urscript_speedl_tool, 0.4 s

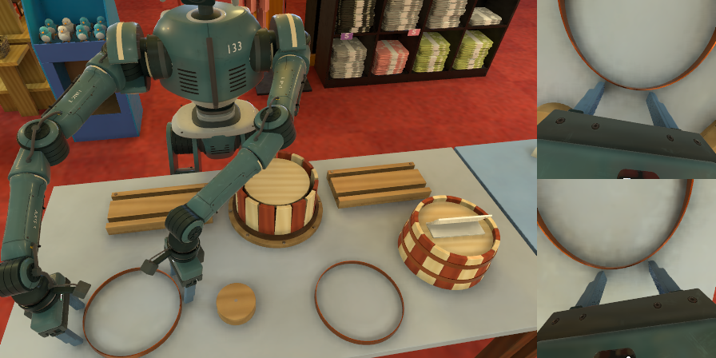R -411 814 372, 17 98 5, 29 0 -96, 74. L -197 815 468, -16 98 -9, -52 -1 85, 74. Base. Camera 830, 1 70 71, 100 -1 0

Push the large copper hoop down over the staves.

speedl(in_tool([0.034, -0.005, 0.008, 0.00, 0.00, 0.00]), a=5) # right
rq_move(93) # right
speedl(in_tool([0.035, 0.004, 0.008, 0.00, -0.01, 0.00]), a=5) # left
rq_move(93) # left
set_base([0.000, 0.000, 0.000])
